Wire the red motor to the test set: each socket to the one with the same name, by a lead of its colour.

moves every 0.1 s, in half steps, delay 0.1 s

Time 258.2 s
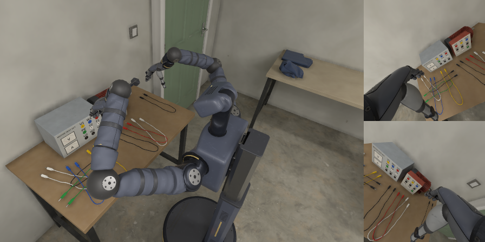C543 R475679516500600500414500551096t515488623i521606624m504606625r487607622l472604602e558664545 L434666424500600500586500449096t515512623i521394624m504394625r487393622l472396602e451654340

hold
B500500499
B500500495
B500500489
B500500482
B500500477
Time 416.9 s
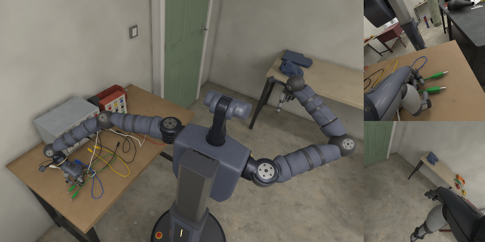C543 R642679480500600500549500587096t515488623i521606624m504606625r487607622l472604602e673663398 L376776409497598479401500514008t518470606i518436608m506456574r490460566l479461560e418699451

L500518500500498500500
L500512500e501516498
Le502508501
Li499500500
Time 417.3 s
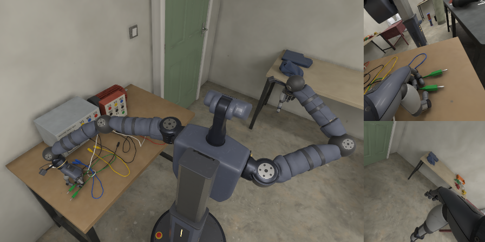C543 R642679480500600500549500587096t515488623i521606624m504606625r487607622l472604602e673663398 L376779408498598479401500512008t517470606i518436608m506456574r490460566l479461560e418701450

hold
L500502500t500496500i500504500
Lt500495500i501505500
hold
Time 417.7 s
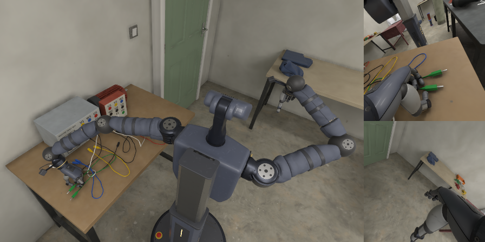C543 R642679480500600500549500587096t515488623i521606624m504606625r487607622l472604602e673663398 L376779408498598479401500512007t518469606i518437608m506456574r490460566l479461560e418701450

Li501505500
Li500505500
Lt500499500i500505500
Lt500498500i500505500
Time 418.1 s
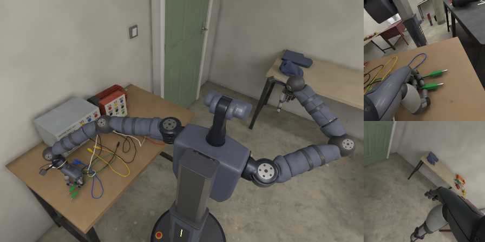C543 R642679480500600500549500587096t515488623i521606624m504606625r487607622l472604602e673663398 L376779408497598479401500512000t518465606i519444608m506456574r490460566l479461560e418701450

Lt500497500i500499500
Lt500498499i500503499
Lt501493496i502508495m500500497r500500497l500500498
Lt502488493i503513492
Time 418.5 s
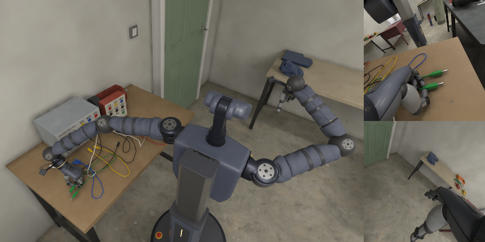C543 R642679480500600500549500587096t515488623i521606624m504606625r487607622l472604602e673663398 L376779408498598479401500512000t518463606i519445608m506456574r490460566l479461560e418701450

Lt502487493i503513492m500500497r500500497l501500497
L500498500t501492496i501509495m500500497r500500497
L500486500t500496498i501505498m500500497r500500497l501499497
L500470500m500500497r500500497
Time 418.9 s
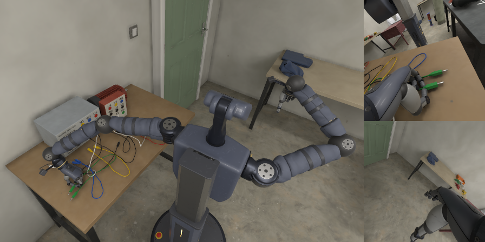C543 R642679480500600500549500587096t515488623i521606624m504606625r487607622l472604602e673663398 L376779408498598479401500512000t518462605i521447607m506456570r490460562l479461557e418701450

L502452504500504500500t501495498m500500497r500500497l500500498
L502438510502510501500i500506497m500500497r500499497l500500498
L505420517502518501500
L507412523503526500500m500500497r500499498l500499498
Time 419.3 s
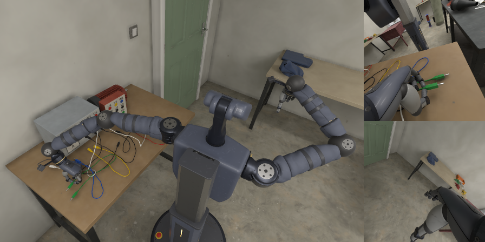C543 R642679480500600500549500587096t515488623i521606624m504606625r487607622l472604602e673663398 L376768410496598480401499517000t517463606i519447607m506456566r490459558l479460553e420695461

L510420536504532501500
L511436547504534501500
L512458548504536501500t501493497i501507496m500499499r499499499l500499499
L511478544504538501500t501492496i501508495
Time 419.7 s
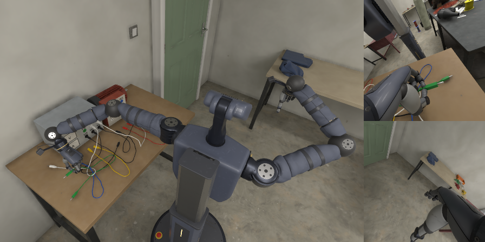C543 R642679480500600500549500587096t515488623i521606624m504606625r487607622l472604602e673663398 L378752418491598484408497540000t517463606i519447608m506456563r490459557l478459552e429694479

L511490544504538501500t502490496i502509495r500498499
L511496544503536500500t502489495i502510494
L511500544503536500500t501493497i501507496
L511500544504536501500t501494498i501506497
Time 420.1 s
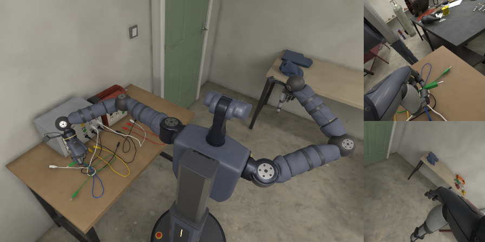C543 R642679480500600500549500587096t515488623i521606624m504606625r487607622l472604602e673663398 L380750427487599490421495560000t517463605i519447607m506455563r490457556l478458551e435695488

L511500544504536501500
L511500544504536501500
L511500544503536503500
L511500544505536504500
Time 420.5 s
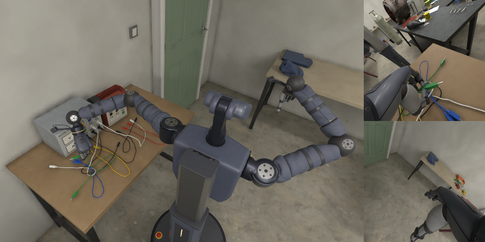C543 R642679480500600500549500587096t515488623i521606624m504606625r487607622l472604602e673663398 L382750438484599498442492581000t517463606i519447608m506455563r490457556l478458551e448695501

L511500544504538501500e545504533
L509500543504538501500e543502529
L509500543504536501500e544500528
L511500544504536501500
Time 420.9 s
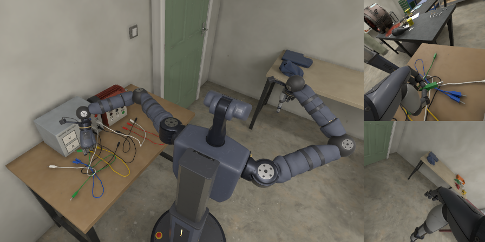C543 R642679480500600500549500587096t515488623i521606624m504606625r487607622l472604602e673664398 L384750447483598505464489593000t517463606i519447608m506455563r490457556l478458551e455696506

L509500546506536502500
L509498546506536502500
L509500543504536501500
L509502543504536501500
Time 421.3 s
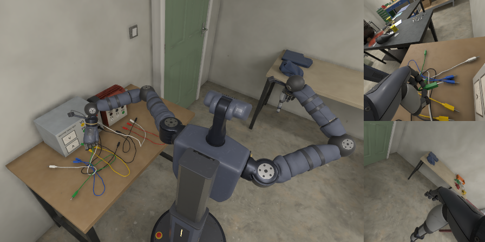C543 R642679480500600500549500587096t515488623i521606624m504606625r487607622l472604602e673664398 L386750457484598513490485598000t517463606i519447608m506455563r490457556l478458551e464695511

L509506543503536503500
L511508544503536503500
L509512543504536501500
L509516540504532501500
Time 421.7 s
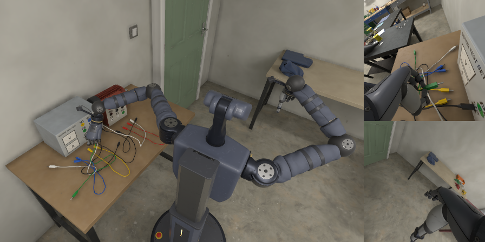C543 R642679480500600500549500587096t515488623i521606624m504606625r487607622l472604602e673664398 L388752466487597520517483597000t517463606i519447608m506455563r490457556l478458551e473693514

L507520533504526501500
L506520525504520501500
L503516515502514501500
L502510510502510501500
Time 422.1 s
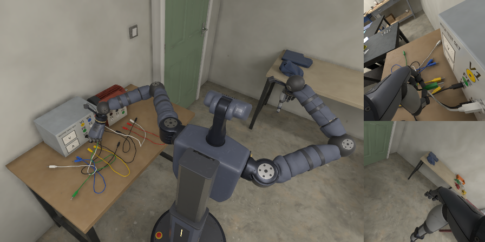C543 R642679480500600500549500587096t515488623i521606624m504606625r487607622l472604602e673664398 L390755474491596525537480591000t517463606i519447608m506455563r490457556l478458551e477691516

L501506506
L499502502500502500500
hold
hold
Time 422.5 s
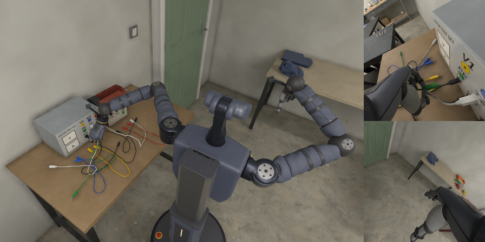C543 R642679480500600500549500587096t515488623i521606624m504606625r487607622l472604602e673664398 L390757475492596526541480589000t517463606i519447608m506455563r490457556l478458551e478691516

L491498505500496497500
L479498514497494495500
L469500519496492492500
L465502521496492492500e469506491
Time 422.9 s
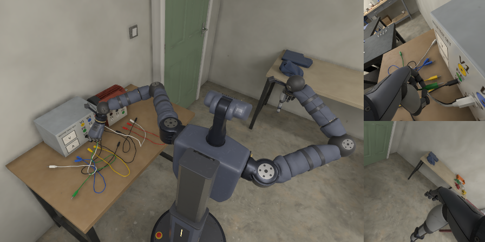C543 R642679480500600500549500587096t515488623i521606624m504606625r487607622l472604602e673664398 L388757477493597524539480590000t517463606i519447608m506455563r490457556l478458551e476692515

L468500521t501493497i501507496e472502490
L473500517
L480498512
L485498509
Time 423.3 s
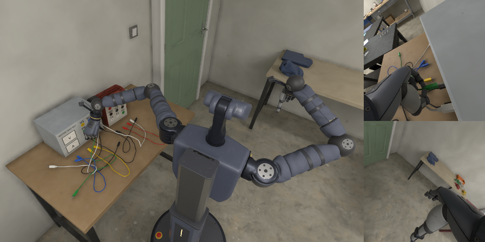C543 R642679480500600500549500587096t515488623i521606624m504606625r487607622l472604602e673663398 L381757481496597522535480592000t517463606i519447608m506455563r490457556l478458551e469693513

hold
hold
hold
hold
hold
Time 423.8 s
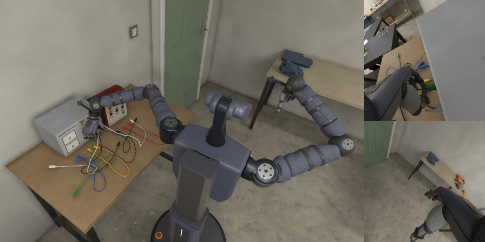C543 R642679480500600500549500587096t515488623i521606624m504606625r487607622l472604602e673663398 L380757482496597523535480592000t517463606i519447608m506455563r490457556l478458551e469693513

L496500505t502490495i502510494r499500501
L494500508t503487493i503513492
L490500510t503485491i503514490
L487500510t503483489i503517488r500500499
L484500510500498500500t504480487i505519486
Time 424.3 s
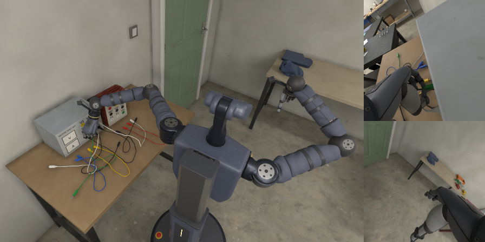C543 R643679480500600500549500587096t515488623i521606624m504606625r487607622l472604602e673663398 L379757483496597523535480592000t517462606i519447608m506455563r490457557l478458551e468694513

L484500513500496500500t504478485i505521484
L483500515500496500500t506477483i506523481
L482498513499496502500t508476483i507526477
Lt507479486i507526476
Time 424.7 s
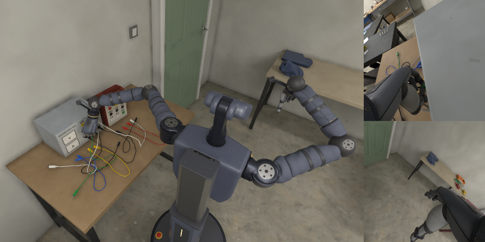C543 R643679480500600500549500587096t515488623i521606624m504606625r487607622l472604602e673663398 L378758484496597523532479593000t515456602i519447609m506455563r490457556l478458551e467694512

hold
Li507527475
hold
hold
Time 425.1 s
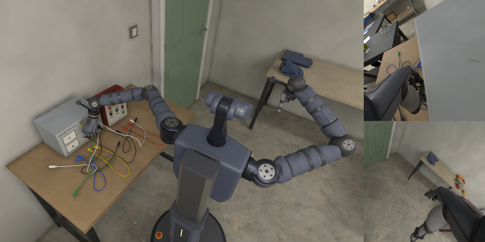C543 R643679480500600500549500587096t515488623i521606624m504606625r487607622l472604602e673663398 L378757485495597523530480593000t514455602i519446610m506455563r490457556l478458551e467695512

L479494507
L478492505
L478492502
hold
L478492505
L478490505
L479492507
Lt508479485i508528473
L479494507
L478494505
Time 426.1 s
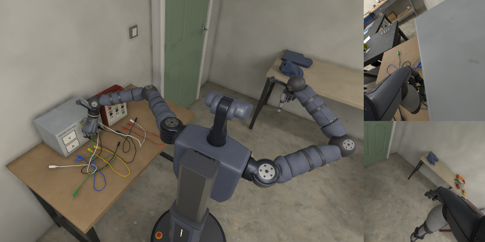C543 R643679480500600500549500587096t515488623i521606624m504606625r487607622l472604602e673663398 L378757485495597523530480593000t514455602i518446610m506455563r490457556l478458551e467695512

hold
hold
L479492504
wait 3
L478492502
L478490502
L478488502
hold
hold
L479488507
L479490507
L479494504
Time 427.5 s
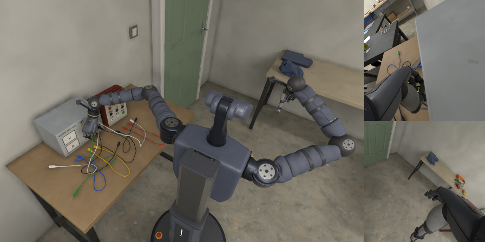C543 R643679480500600500549500587096t515488623i521606624m504606625r487607622l472604602e673663398 L378757485496597523530479593000t514454603i518445611m506455563r490457556l478458551e467695512

L478494502
L476492501
hold
L478490502
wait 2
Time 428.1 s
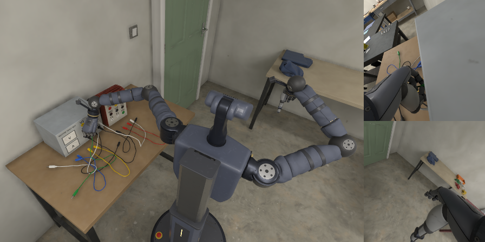C543 R643679480500600500549500587096t515488623i521606624m504606625r487607622l472604602e673663398 L378757485496597523530480593000t514455603i518445610m506455563r490457556l478458551e466695512

L475490506
L472490506
L472488506
L472486506
L474488507
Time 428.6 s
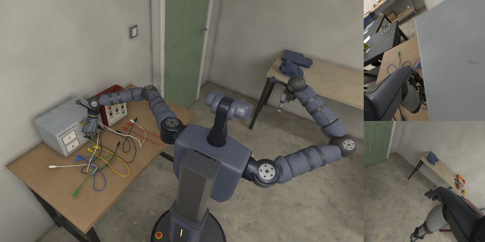C543 R643679480500600500549500587096t515488623i521606624m504606625r487607622l472604602e673663398 L378757485496597523530479593000t514455603i518445611m506455563r490457556l478458551e466695512

L475492508
L474492507
L473494504499504502500
L472492503
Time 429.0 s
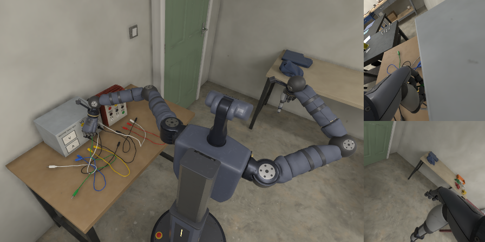C543 R643679480500600500549500587096t515488623i521606624m504606625r487607622l472604602e673663398 L378757485496597523530479593000t514454603i518445611m506455563r490457556l478458551e466695512

L470490502
L472490503
L472490506
hold
hold
